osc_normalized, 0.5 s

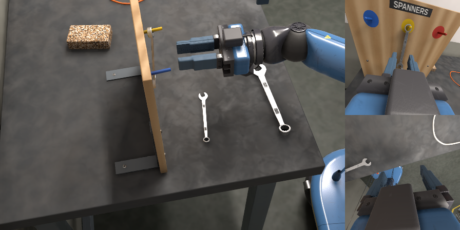R 454 -354 131, 0 0 -100, 0 -100 0, 94. L 648 -95 191, 100 3 -2, 3 -100 -1, 32. Camera 650 489 853, 3 -56 -83, -100 4 -7

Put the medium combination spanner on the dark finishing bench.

[0.000, 0.000, 0.000, 0.000, 0.000, 0.000, -1.00, 0.013, -0.023, 0.009, -0.005, -0.060, 0.002, 0.32]
